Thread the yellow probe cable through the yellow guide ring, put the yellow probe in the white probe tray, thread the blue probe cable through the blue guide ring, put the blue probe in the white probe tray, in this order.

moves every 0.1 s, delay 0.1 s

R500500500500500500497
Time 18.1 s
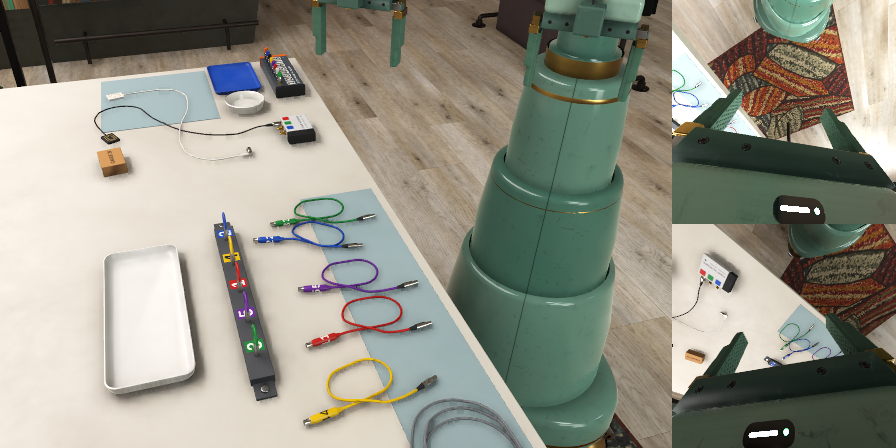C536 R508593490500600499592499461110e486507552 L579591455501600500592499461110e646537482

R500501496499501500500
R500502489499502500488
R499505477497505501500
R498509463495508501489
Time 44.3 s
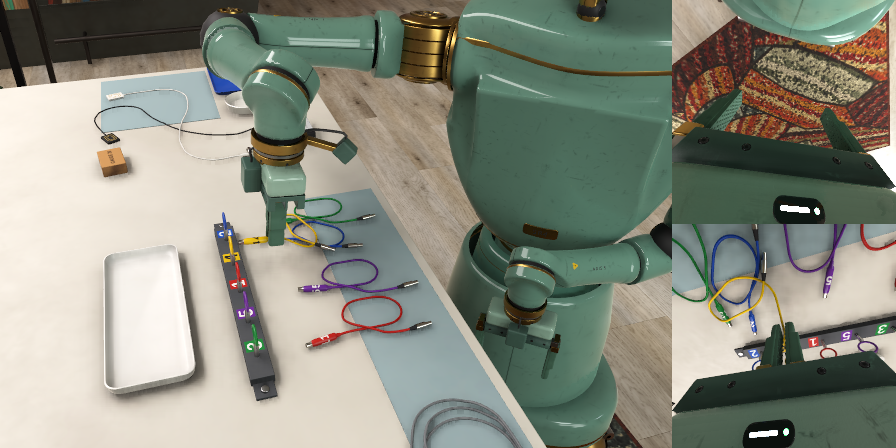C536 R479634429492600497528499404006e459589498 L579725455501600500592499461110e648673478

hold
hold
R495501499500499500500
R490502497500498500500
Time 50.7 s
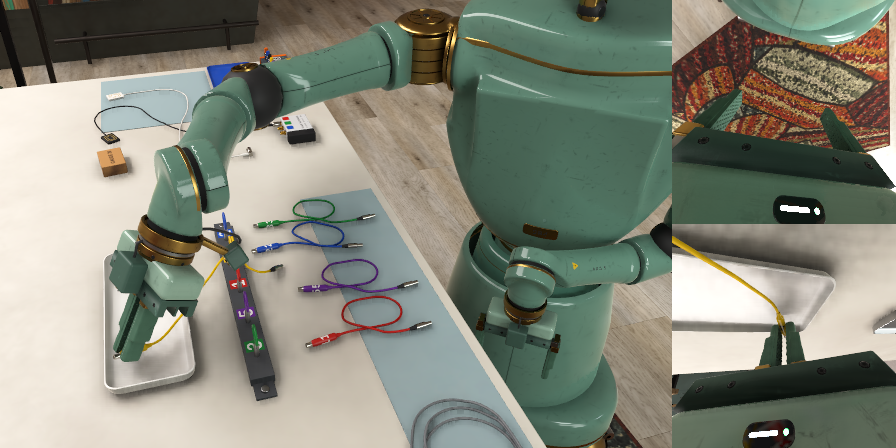C536 R440638380460585466565500424008e469600470 L579725455501600500592499461110e648673478

R503507501
hold
hold
hold
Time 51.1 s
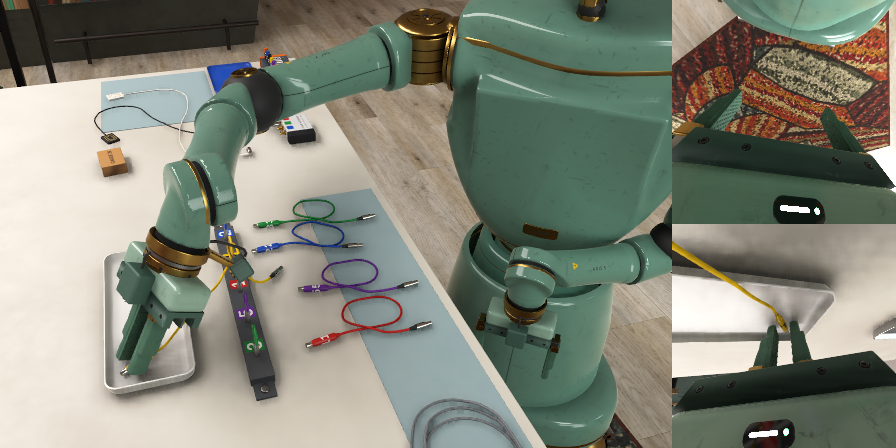C536 R441641380459585465565500424018e469602471 L579725455501600500592499461110e648673478

hold
hold
R501493501
R503485501501500499504
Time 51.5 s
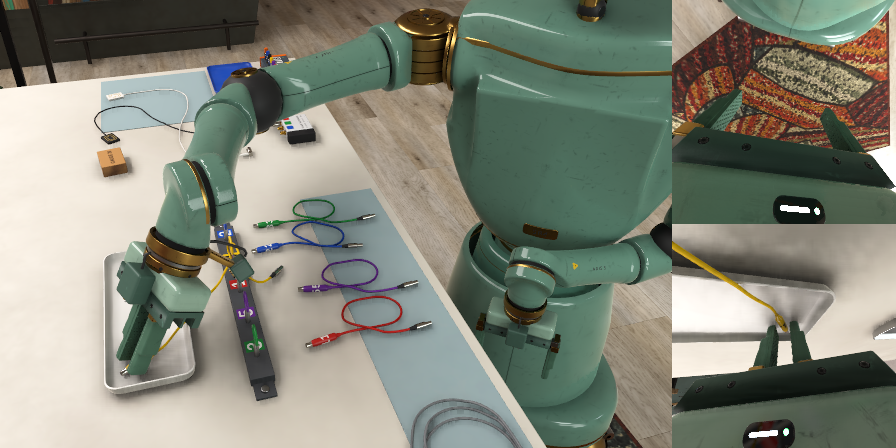C536 R441641380460585466565500424018e469602471 L579725455501600500592499461110e648673478

R505471502502500497500
R508461505503501496505
R514460515503503496500
R520467526503504496505
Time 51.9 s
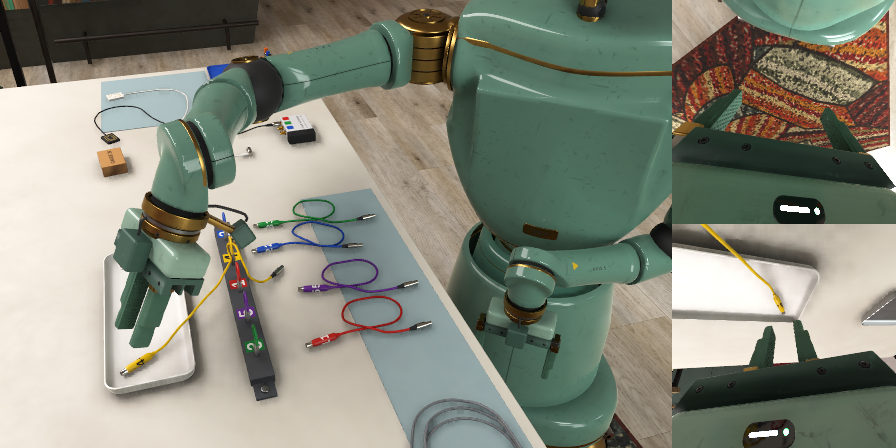C536 R444628381463587468564499423027e469597469 L579725455501600500592499461110e648673478

R524479537503506496500
R526490543503507497504e486488529
R527497545503507497500
R528498546503508496504
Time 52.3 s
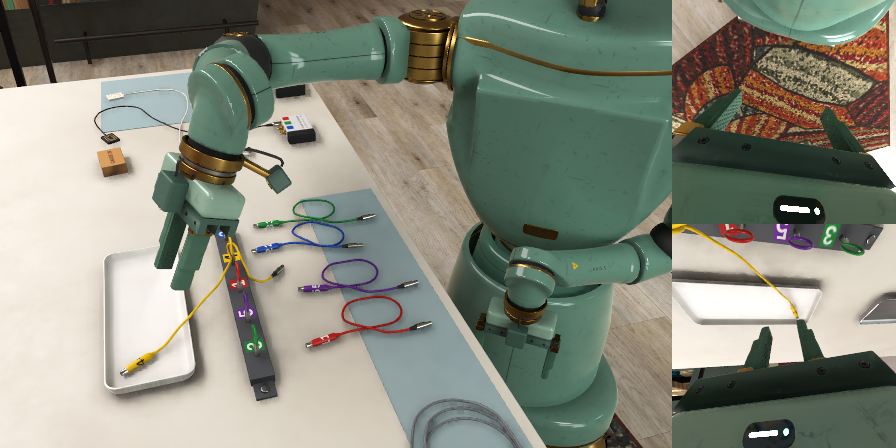C536 R454621397464590474557499418036e465591478 L579725455501600500592499461110e648673478

R528499546503508496500
R527499545503508496504
R527499546503508496500
R528499546503508496505
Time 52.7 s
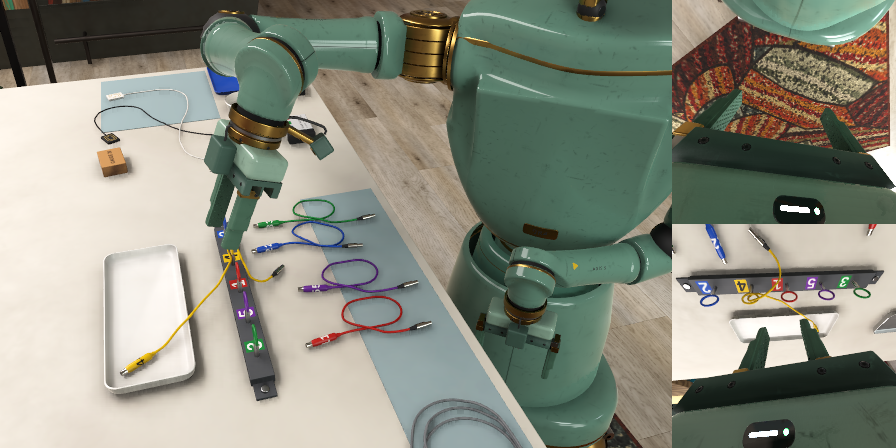C536 R466620416466592480548499412044e460587491 L579725455501600500592499461110e648673477

R528499546503508495500
R527501544504507494500
R522510536505506491500
R517519525506504487500
